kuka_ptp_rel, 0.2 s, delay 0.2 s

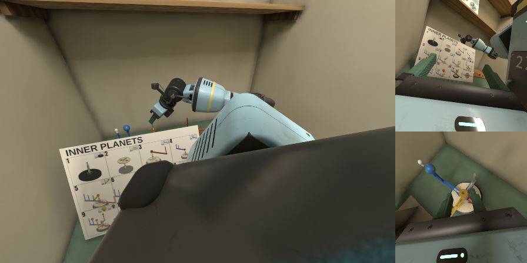R joints -35 71 67 109 -107 60 15, 428 -625 195, 63 -14 -76, -20 -98 1, 40. L joints 3 -2 -11 132 -85 70 -64, 290 -2 181, 15 -94 29, -98 -10 17, 110. Torso joints 427. Base. Head -80 37. Camera 119 -86 551, 14 -79 -60, -98 -18 0

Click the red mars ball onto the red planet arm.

R: PTP_REL {A1 -0.12, A2 -6.56, A3 3.56, A4 2.62, A5 -1.60, A6 3.27, A7 0.01}
